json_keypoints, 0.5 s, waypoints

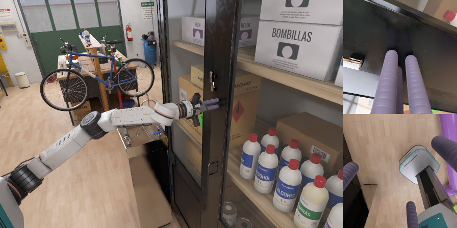R 614 -240 1324, 0 0 -100, 0 -100 0, 116. L 818 664 1486, 68 74 -5, 38 -41 -83, 16. Camera 969 -200 1889, -34 82 -46, 93 36 -5
{"right": {"points": [613.9, -239.7, 1443.7, 613.7, -171.9, 1323.6, 613.7, -307.9, 1323.7]}, "left": {"points": [737.2, 575.7, 1492.4, 825.2, 656.6, 1471.7, 811.5, 671.2, 1501.2]}}

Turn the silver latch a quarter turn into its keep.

{"right": {"points": [613.8, -239.8, 1443.8, 613.7, -171.8, 1323.7, 613.7, -307.8, 1323.8]}, "left": {"points": [747.7, 593.7, 1486.5, 838.9, 672.2, 1470.7, 826.3, 684.9, 1501.5]}}
